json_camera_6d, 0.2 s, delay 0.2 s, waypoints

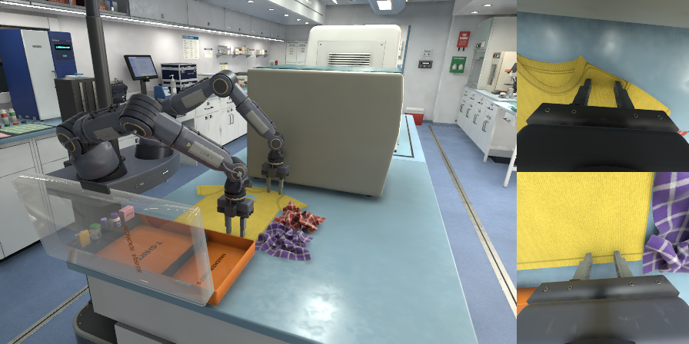R -76 201 1083, -1 94 35, 93 14 -35, 40. L 71 82 1419, -1 94 35, 92 14 -35, 42. Base. Camera 579, 2 -94 -34
{"right": {"position": [-0.076, 0.201, 1.083], "rotation": [0.379, -0.317, 0.870, 0.925, 0.145, -0.350], "gripper": 0.040}, "left": {"position": [0.071, 0.082, 1.419], "rotation": [0.380, -0.315, 0.870, 0.925, 0.142, -0.353], "gripper": 0.042}, "base": [0.000, 0.000, 0.000]}

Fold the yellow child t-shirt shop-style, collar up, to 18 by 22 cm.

{"right": {"position": [-0.076, 0.206, 1.085], "rotation": [0.378, -0.318, 0.869, 0.926, 0.141, -0.351], "gripper": 0.039}, "left": {"position": [0.071, 0.088, 1.421], "rotation": [0.381, -0.315, 0.869, 0.925, 0.142, -0.353], "gripper": 0.039}, "base": [0.001, 0.000, 0.000]}
